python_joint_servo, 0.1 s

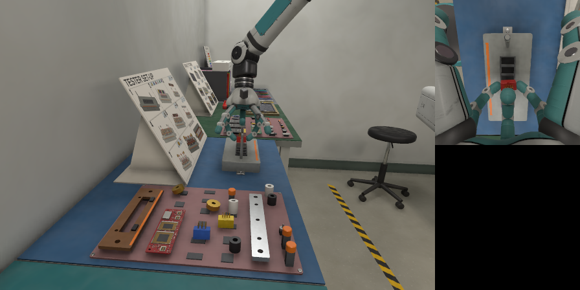R joints 13 45 91 18 55 10, 607 -63 71, -10 29 -95, 80 -55 -25, 93, tips 0 -119 127, 110 -36 130, 15 20 147, 13 -17 93, -21 -4 145. Torso joints 694. Camera 358 720 322, 37 -87 -32, -92 -40 2
arm.servo_j([0.234, 0.793, 1.584, 0.322, 0.960, 0.180])
arm.gripper.move(0.093)
arm.move_thumb(0.000, -0.119, 0.127)
arm.move_index(0.110, -0.036, 0.130)
arm.move_middle(0.015, 0.020, 0.147)
arm.move_ring(0.013, -0.017, 0.093)
arm.move_little(-0.021, -0.004, 0.145)
torso.move(0.694)

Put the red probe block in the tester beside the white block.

arm.servo_j([0.232, 0.812, 1.584, 0.326, 0.938, 0.175])
arm.gripper.move(0.091)
arm.move_index(0.111, -0.036, 0.129)
arm.move_middle(0.012, 0.018, 0.146)
arm.move_little(-0.019, -0.003, 0.144)
